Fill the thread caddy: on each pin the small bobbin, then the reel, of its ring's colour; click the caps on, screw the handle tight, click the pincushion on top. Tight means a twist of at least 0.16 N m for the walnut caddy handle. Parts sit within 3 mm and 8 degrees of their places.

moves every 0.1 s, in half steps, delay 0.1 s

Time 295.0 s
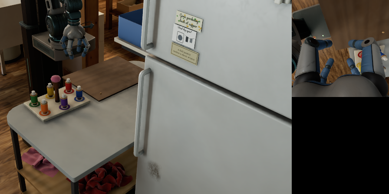C533 R419708676500600499480499402071t500455657i545500657m500545657r455500657e373624730

R507516550503492499500e431494450
R504514544503494499500e450488451
R509514544503494499500e467488457
R509516544503492499500e476490461
R511522560503490499500e481486459
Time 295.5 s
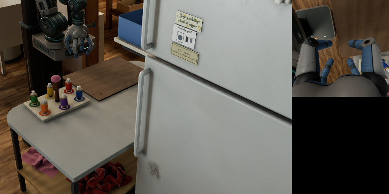C533 R422712690500600499488499401071t500455657i545500657m500545657r455500657e360622718

R514528582500486500500e490486453
R515532591500484500500e509486459
R513534589503486499500e524488471
R512536575503488499500e535488488
R511536560503490499500e539490500
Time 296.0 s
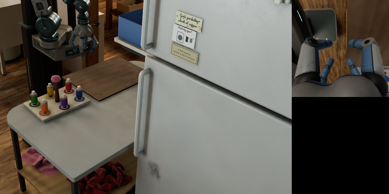C533 R425720710500600499500499400071t500455657i545500657m500545657r455500657e364618709

R505534536503494499500e533494508
R503530514e525496512
R502520501e515498512
R501510498e505500508
hold
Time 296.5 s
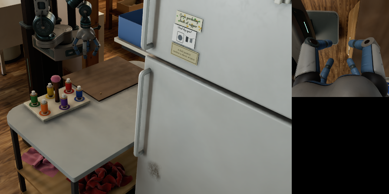C533 R426728717500600500503500400071t500455657i545500657m500545657r455500657e370617711

hold
R502520501
R500540500e532504512
R500548500e537506516
R500542500e534508513
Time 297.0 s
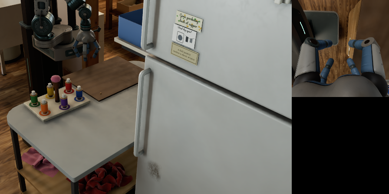C533 R426733717500600500503500400071t500455657i545500657m500545657r455500657e376618713

R505530493e528508506
R511518489
R514508486
R517502483
R527500474
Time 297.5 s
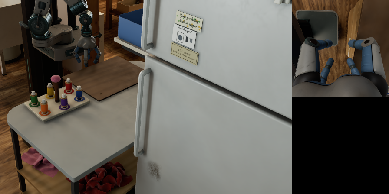C533 R428739714500600500503500400071t500455657i545500657m500545657r455500657e382620713

R535498464
R540500457
R543500454
R546500453
R546500453i501500501m500502501
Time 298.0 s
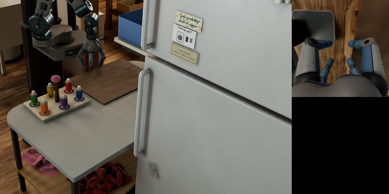C533 R438739705500600500503500400070t500455657i544500657m500544657r455500657e390622709

R545500455
R543500454
R546502453m500503500
R546502453i503500500
R546502453m500505501
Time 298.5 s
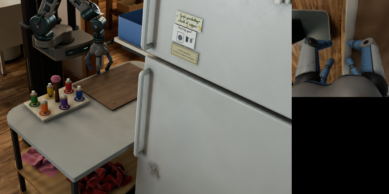C533 R449739693500600500503500400069t500455657i542500657m500542657r455500657e399625704

R546502453i504500500
R546502453i505500501m500505501
R546502453m500505501
R546502453i505500501m500505501
R546502453m500505501
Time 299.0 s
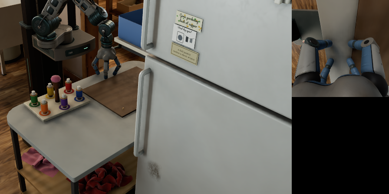C533 R461739681500600500503500400070t500455657i544500657m500544657r455500657e409629698

R546502453
R546502453
R546502453
R545502455
R542502456
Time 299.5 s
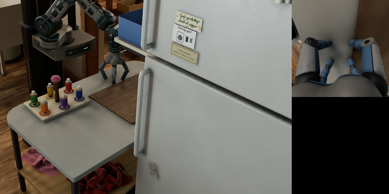C533 R473739669500600500503500400072t500455657i546500658m500546658r455500657e419634691

R539502459
R529502468
R523502479
R513500488m500502500
Ri502500500
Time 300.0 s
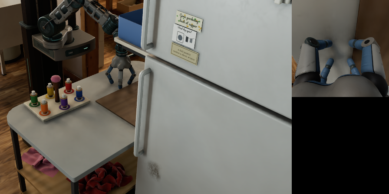C533 R481739660500600500503500400073t500455657i546500658m500546658r455500657e425638688

Ri501500500m500501500
hold
hold
R490490509t500488500i515500500m500514499r487500500
R479476516t500476500i530500499m500530498r476500500
R465456508t500466500i535500499m500534499r466500500e457478512
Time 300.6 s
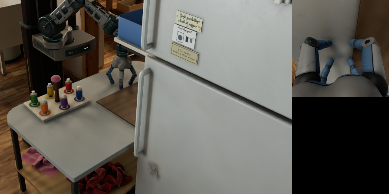C533 R480738661500600500503500400087t500448657i554500658m500553658r449500658e422636689

R453442493499500502500t500464500i535500499m500535500r462500500
R441428480499500504500t500478500i521500500
R435420475498500506500t500488500i511500500
R429420469496500505500t500496500
R424422463496502505500
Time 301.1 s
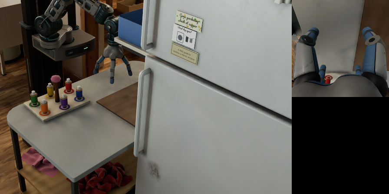C533 R466720658498600498503498400161t500407658i593500658m500594658r407500658e407627692

R421430455496502505500
R422436447498502506500
R420444440497502507500
R420450433495502507500
R420460429493502506500
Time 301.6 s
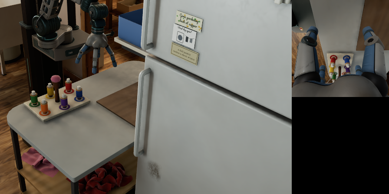C533 R445703644495600495502495400161t500406658i593500658m500594658r406500658e394623694

R422466423493502506500
R424472420495500509500
R424476418495500509500
R422482419493502508500
R420486418493502508500
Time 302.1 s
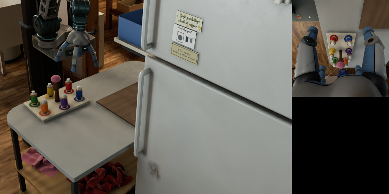C533 R424695624490599490502490400161t500406658i593500658m500594658r406500658e393624688

R421492416493502508500
R423498415493502508500
R421506416493502508500
R420512418493502508500
R420518418491500507500e491532445
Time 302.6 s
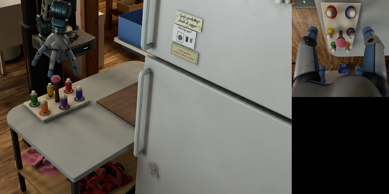C533 R403694602485598485501485401161t500406658i593500658m500594658r406500658e394629676

R420522418491500507500
R417526419493500508500
R422528419493500508500
R424530420491500507500
R423532421491502507500
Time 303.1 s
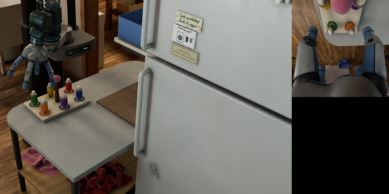C533 R382700581479596480502480402161t500406658i593500658m500594658r406500658e391640661

R433544429
R451560443499500502500e499580446
R467570464503498497500e494554466
R482576480504500495500
R495574490505500493500
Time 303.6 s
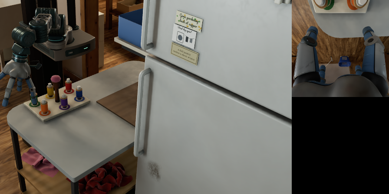C533 R368714568479596480501480402161t500406658i593500658m500594658r406500658e390654650

R500570494505500493500
R500560496504500495500
R501544498
R500526500
hold
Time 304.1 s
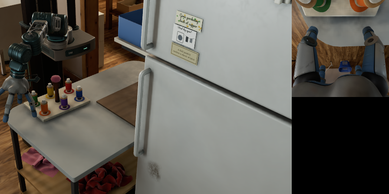C533 R368729567482597483500483401161t500406658i593500658m500594658r406500658e387658648

hold
hold
hold
R504516501
R507530505
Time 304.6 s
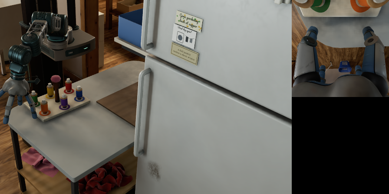C533 R368731567482597483500483402161t500406658i593500658m500594658r406500658e388657648

R513528511
R515514516
R516504519
R518500520
R526500527t500500499
